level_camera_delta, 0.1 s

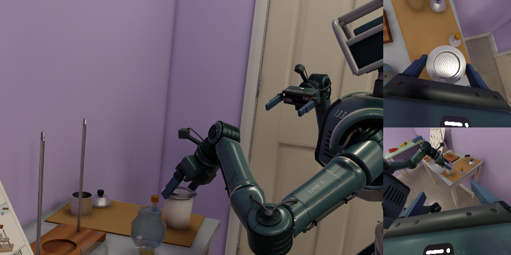R 315 214 1533, -63 39 -67, -72 3 70, 110. L 11 410 1227, -44 82 37, 65 1 76, 92. Base. Camera 515, 2 19 98, 99 -10 0

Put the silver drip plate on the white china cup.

L500507500500500500493 B500500500
